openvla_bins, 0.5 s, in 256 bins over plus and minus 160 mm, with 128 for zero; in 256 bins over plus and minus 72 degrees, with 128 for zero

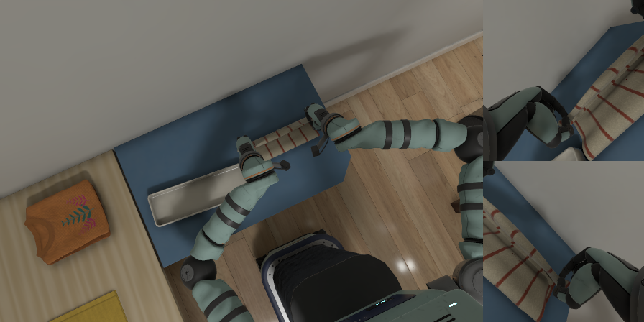R 206 -121 1025, -2 14 99, -42 -90 12, 0, tips 14 31 90, 16 42 92, 5 38 53. L 13 -31 1010, -1 14 99, 43 90 -12, 0, tips 15 -31 90, 16 -42 91, 5 -38 53. Base. Camera 1845, 0 -17 -99

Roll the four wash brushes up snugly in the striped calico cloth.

151 181 139 126 129 128 0 128 128 128 128 128 128 128 128 128 151 180 139 126 129 128 0 128 128 128 128 128 128 128 128 128 128 128 128
